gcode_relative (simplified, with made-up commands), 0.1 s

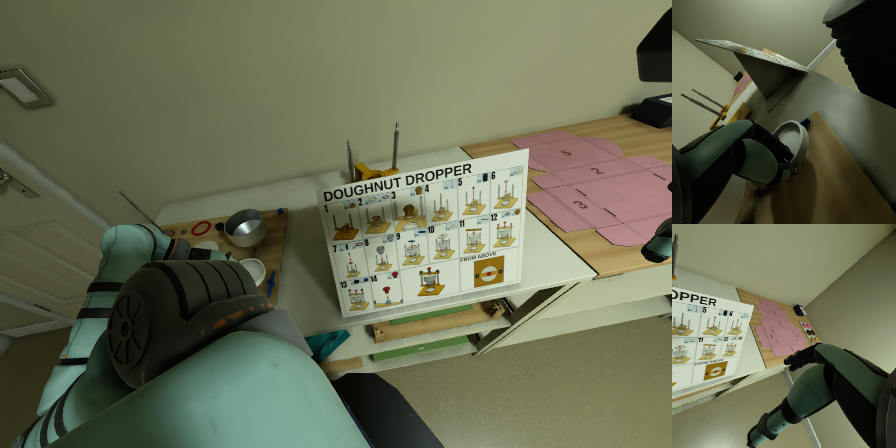R 405 11 372, 0 0 -100, 100 0 0, 81, tips 13 -10 103, 18 89 104, 3 90 105. L 42 495 66, 2 -1 -100, -93 38 -2, 0, tips 13 -34 104, 17 -45 105, 4 -46 105. Base. Head 52 41. Camera 128 68 531, 34 59 -73, 78 -61 -13

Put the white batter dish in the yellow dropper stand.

T2 G91 G1 X22.3 Y-1.9 Z4.6 A-0.4 B-0.9 C0.0 S0.3
